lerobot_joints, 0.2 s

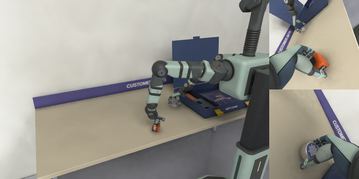R joints 87 -15 36 60 17 10 -36, 541 115 31, 0 1 -100, 82 57 1, 80, tips 12 -7 104, 18 86 105, 3 85 105, -11 85 102. L joints 120 68 -20 100 -25 -18 -112, 308 418 33, -1 -1 -100, -66 75 0, 72, tips 12 3 105, 18 -82 105, 3 -81 105, -11 -82 102. Torso joints 830. Base. Camera -697 1034 813, 84 -38 -40, -41 -91 -1
{"right_j1.pos": 86.5, "right_j2.pos": -15.5, "right_j3.pos": 35.6, "right_j4.pos": 60.4, "right_j5.pos": 16.7, "right_j6.pos": 10.1, "right_j7.pos": -35.5, "right_grip.pos": 99, "right_thumb_x.pos": 12.4, "right_thumb_y.pos": -6.9, "right_thumb_z.pos": 104.3, "right_index_x.pos": 17.7, "right_index_y.pos": 85.9, "right_index_z.pos": 105.3, "right_middle_x.pos": 2.9, "right_middle_y.pos": 85.0, "right_middle_z.pos": 105.0, "right_ring_x.pos": -10.8, "right_ring_y.pos": 85.4, "right_ring_z.pos": 102.5, "left_j1.pos": 120.1, "left_j2.pos": 68.0, "left_j3.pos": -19.6, "left_j4.pos": 99.6, "left_j5.pos": -25.1, "left_j6.pos": -17.7, "left_j7.pos": -111.8, "left_grip.pos": 89, "left_thumb_x.pos": 12.1, "left_thumb_y.pos": 2.6, "left_thumb_z.pos": 104.6, "left_index_x.pos": 17.7, "left_index_y.pos": -81.7, "left_index_z.pos": 105.3, "left_middle_x.pos": 3.1, "left_middle_y.pos": -81.5, "left_middle_z.pos": 105.3, "left_ring_x.pos": -10.9, "left_ring_y.pos": -81.5, "left_ring_z.pos": 102.0, "t1.pos": 830.1, "forward.pos": 0.0, "left.pos": 0.0, "turn_left.pos": 0.0}

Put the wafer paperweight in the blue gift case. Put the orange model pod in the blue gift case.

{"right_j1.pos": 86.6, "right_j2.pos": -15.5, "right_j3.pos": 35.6, "right_j4.pos": 60.4, "right_j5.pos": 16.7, "right_j6.pos": 10.1, "right_j7.pos": -35.5, "right_grip.pos": 82, "right_thumb_x.pos": 12.4, "right_thumb_y.pos": 1.9, "right_thumb_z.pos": 104.4, "right_index_x.pos": 17.7, "right_index_y.pos": 79.2, "right_index_z.pos": 105.4, "right_middle_x.pos": 2.9, "right_middle_y.pos": 76.2, "right_middle_z.pos": 105.0, "right_ring_x.pos": -10.8, "right_ring_y.pos": 77.7, "right_ring_z.pos": 102.4, "left_j1.pos": 120.2, "left_j2.pos": 68.0, "left_j3.pos": -19.6, "left_j4.pos": 99.6, "left_j5.pos": -25.1, "left_j6.pos": -17.7, "left_j7.pos": -111.8, "left_grip.pos": 72, "left_thumb_x.pos": 12.1, "left_thumb_y.pos": -5.1, "left_thumb_z.pos": 104.7, "left_index_x.pos": 17.7, "left_index_y.pos": -72.9, "left_index_z.pos": 105.3, "left_middle_x.pos": 3.1, "left_middle_y.pos": -72.8, "left_middle_z.pos": 105.3, "left_ring_x.pos": -10.9, "left_ring_y.pos": -72.8, "left_ring_z.pos": 102.0, "t1.pos": 830.1, "forward.pos": 0.0, "left.pos": 0.0, "turn_left.pos": 0.0}
